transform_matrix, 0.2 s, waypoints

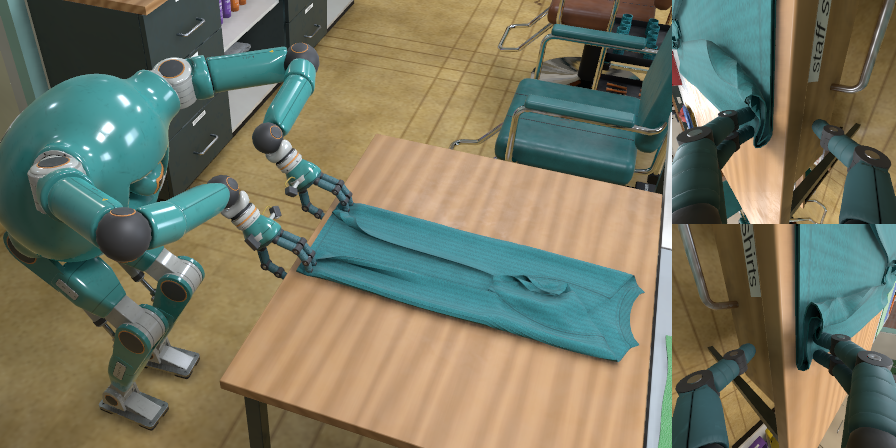R 582 -107 106, 70 0 -71, 71 0 70, 64, tips 0 -41 145, 12 39 146, -12 41 146. L 585 115 106, 71 0 -71, -71 0 -71, 63, tips 0 41 146, 12 -39 147, -12 -41 147. Base. Camera 1072 -1171 1211, -27 72 -64, 93 36 1
right matrix: 0.000 0.710 0.704 0.582 1.000 0.001 -0.002 -0.107 -0.002 0.704 -0.710 0.106; gripper: 0.064; thumb: 0.000 -0.041 0.145; index: 0.012 0.039 0.146; middle: -0.012 0.041 0.146
left matrix: 0.000 -0.706 0.709 0.585 -1.000 0.002 0.002 0.115 -0.003 -0.709 -0.706 0.106; gripper: 0.063; thumb: 0.000 0.041 0.146; index: 0.012 -0.039 0.147; middle: -0.012 -0.041 0.147
base: 0.000 0.000 0.000

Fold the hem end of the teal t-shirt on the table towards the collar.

right matrix: 0.000 0.711 0.704 0.582 1.000 0.001 -0.001 -0.107 -0.002 0.704 -0.711 0.104; gripper: 0.063; middle: -0.012 0.039 0.147
left matrix: 0.000 -0.706 0.708 0.585 -1.000 0.002 0.002 0.115 -0.003 -0.708 -0.706 0.104; middle: -0.012 -0.039 0.147
